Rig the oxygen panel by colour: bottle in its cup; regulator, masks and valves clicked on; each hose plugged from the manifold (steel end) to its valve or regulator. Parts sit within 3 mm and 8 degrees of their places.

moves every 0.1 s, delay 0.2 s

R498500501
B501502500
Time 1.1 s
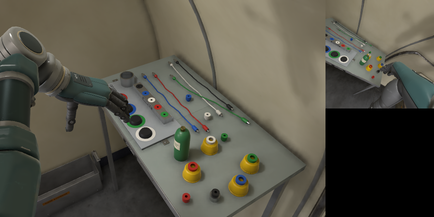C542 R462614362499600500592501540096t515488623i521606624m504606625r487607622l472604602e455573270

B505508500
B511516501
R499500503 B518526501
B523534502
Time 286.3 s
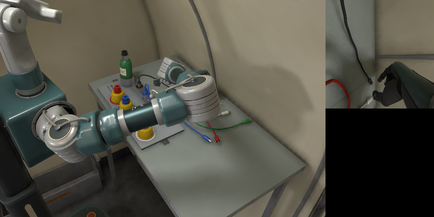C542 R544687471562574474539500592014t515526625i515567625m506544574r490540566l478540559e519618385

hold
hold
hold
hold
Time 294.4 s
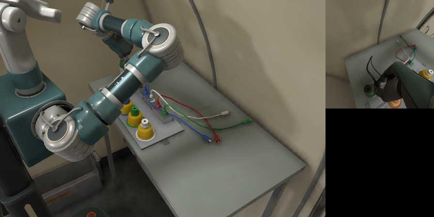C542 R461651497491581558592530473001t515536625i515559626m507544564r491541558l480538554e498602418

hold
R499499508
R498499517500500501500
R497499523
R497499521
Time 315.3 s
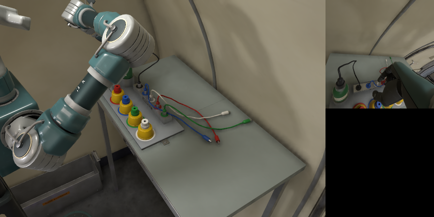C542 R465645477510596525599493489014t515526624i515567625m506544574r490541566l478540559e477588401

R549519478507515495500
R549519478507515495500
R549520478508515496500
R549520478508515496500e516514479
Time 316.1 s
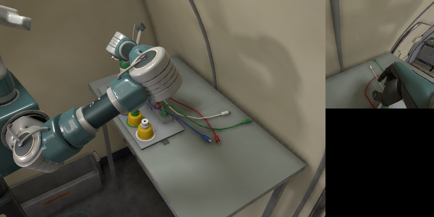C542 R507660459533588535585489448014t515526624i515567625m506544574r490541566l478540559e493598382

R550520481508515495500e514524486
R550521483508515496500e514526488
R551521485508515496500
R551522489508515496500
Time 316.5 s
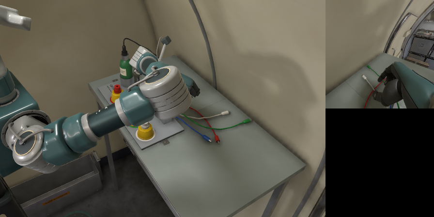C542 R528669451545582535572490431014t515526624i515567625m506544574r490541566l478540559e498606376

R551523491508515496500
R551523493507514496500
R551523495507514495500
R548524498507513496500
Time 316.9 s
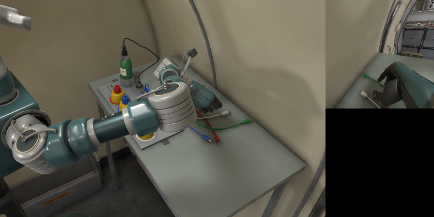C542 R550678445556576533555495417014t515526624i515567625m506544574r490541566l478540559e502615374

R542524500506510497500
R532521502503506498500
R521517503
R510509504
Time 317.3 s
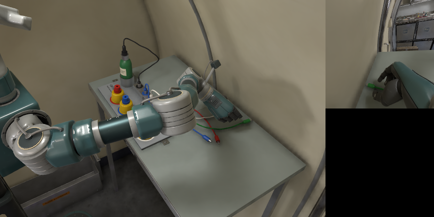C542 R570688444565570529541500409014t515526624i515567625m506544574r490541566l478540559e504625380

hold
hold
hold
hold
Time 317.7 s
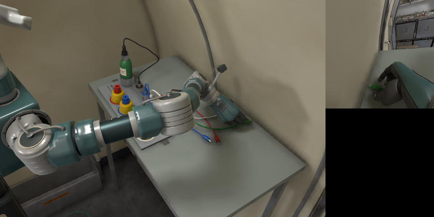C542 R574691444566570528540500408014t515526624i515567625m506544574r490541566l478540559e504630384

hold
hold
R498499501
hold
R499499501
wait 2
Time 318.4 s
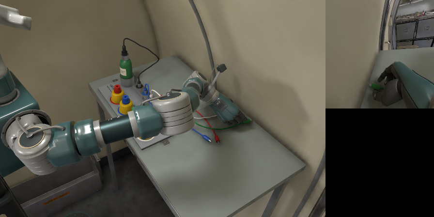C542 R574691445566570528540500408014t515526624i515567625m506544574r490541566l478540559e503630384

hold
R505505500500501500500
R512512499
R513517499500501500500
R508515499
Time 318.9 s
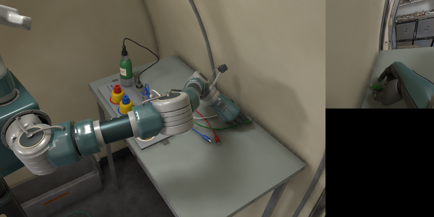C542 R576692445566570528539500408014t515526624i515567625m506544574r490541566l478540559e503630384

R502509499
hold
hold
hold
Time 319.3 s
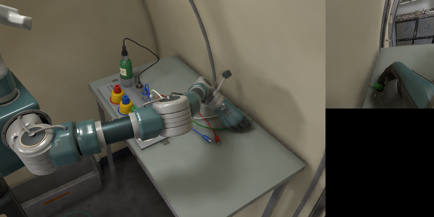C542 R579698444566570528539500408014t515526624i515567625m506544574r490541566l478540559e503635387

hold
R499500500501501500500
R499501500
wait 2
R499503500t500505500i500495500
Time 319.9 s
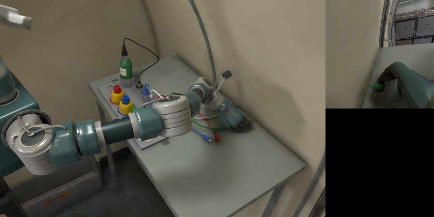C542 R579698444567569528538501407014t515526624i515567625m506544574r490541566l478540559e503635387

R499505500499499500500
R499506500t500505500i500495500
Rt499505500i500494500
Rt499505500i500494500
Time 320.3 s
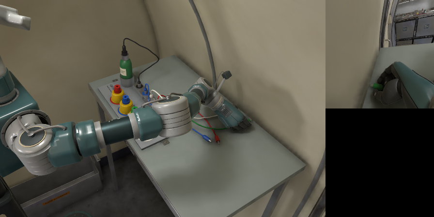C542 R580698444567569528538500408009t516530625i515565626m506544574r490541566l478540559e503635387

R499505502t499505500i500494500
Rt499505500i501493500
Rt499502499i500496499
R498502501t500512496i502486495m500500499r500500499l501500499
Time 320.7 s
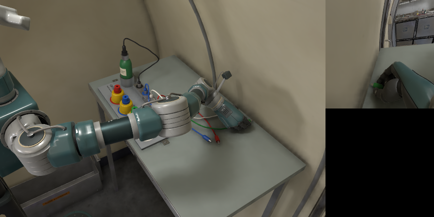C542 R580698444567569527538499408003t516534625i516561626m506544574r490541566l478540559e503636387

R497498500t501523490i504475488m500500497r500500497l501500497
R495492499t503531486i506469484
R493485497m500500497r500500497
R492480496t502524491i504477490m500500497r500500497l500500498
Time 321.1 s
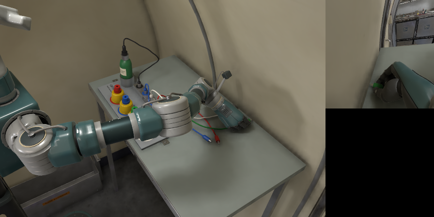C542 R579698444566570528539500408001t516536624i516558626m506544572r490541564l479540558e503635387

R493481496t501515495i503485495m500500497l500500498
R495488498i502486495m500500497r500500497l500501498
Rt501515495m500500497r499500497l500501498
Rm500500497l500501498
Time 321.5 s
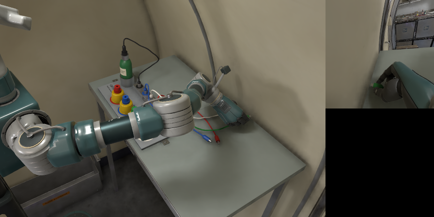C542 R577692443566570528539500408001t516536624i516559626m506544569r491541561l479540555e504631384

Rm500500497r500501497l500501498
hold
Rm500500497l500501498
Rm500501498r500501499
R499498499
hold
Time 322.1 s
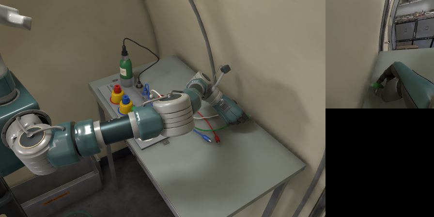C542 R577691443566570528539500408001t516536624i516559626m507544564r490541557l478542551e504630383

hold
hold
Rr499501499l501498502
hold
hold
Rl502498502
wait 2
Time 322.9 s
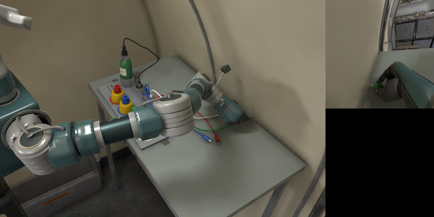C542 R577691443566570528539500408002t516536624i516559626m507545563r490543556l479539553e504630383

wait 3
R494498502497497500500
R488495506494493501500
R482492510491489502500
R479491512490487503500
R477491513488486503500
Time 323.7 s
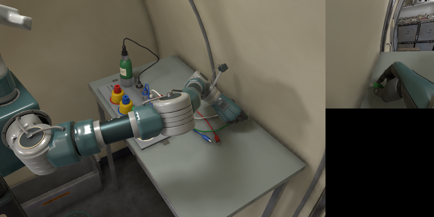C542 R575690444564572528544496410002t516536624i516559626m507545563r490543556l480538554e504629383

R477490514488485503500e496484502
R476490514487484503500e496485503
R476489514487484503500e497488501
R476490513487485503500e500497497
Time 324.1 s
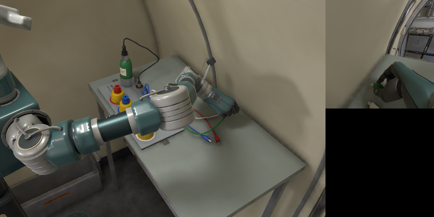C542 R566687450554579528562485423002t516536624i516559626m507545563r490543556l480538554e503624383

R476489514488485503500e500497498
R476490513488484503500
R476489513488484503500
R475490512487485503500
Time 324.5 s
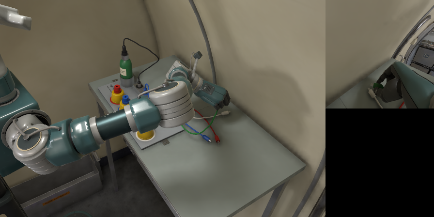C542 R556683455545586524577476442002t516536624i516559626m507545563r490543556l480538554e502620382

R475490513487485503500
R475490512487484503500
R475489511488484504500
R475489510488485504500
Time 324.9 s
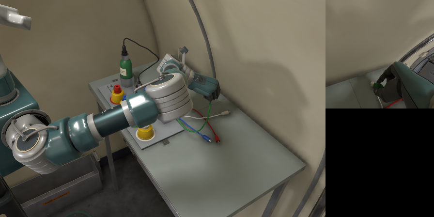C542 R547680460536592517589471465002t516536624i516559626m507545563r490543556l480538554e501615383

R474489510488485503500
R474489510487484503500
R473489508487484503500
R473489506487485503500
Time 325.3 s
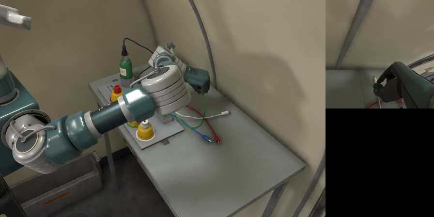C542 R537676464528596508596472490002t516536624i516559626m507545563r490543556l480538554e499610384

R473490504488485503500
R472490503488485503500
R472491502487485504500
R472491500487484503500
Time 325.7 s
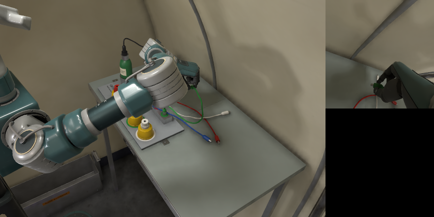C542 R526672466523597496596478515002t516536624i516559626m507545563r490543556l480538554e496606385

R472491498487484503500
R472492496488485503500
R472493495487485504500
R472495493487485504500
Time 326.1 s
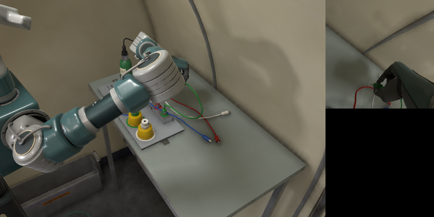C542 R515668466521596484591487539002t516536624i516559626m507545563r490543556l480538554e494601384

R471496491488486503500
R462498485493491502500
R453498478497496501500
R448500472e492486494
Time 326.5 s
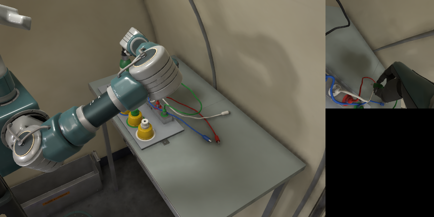C542 R504667463521594472582499558002t515536624i516559626m507545563r490543556l480538554e493598384

R449502470
R453505472
R458508475
R470513483
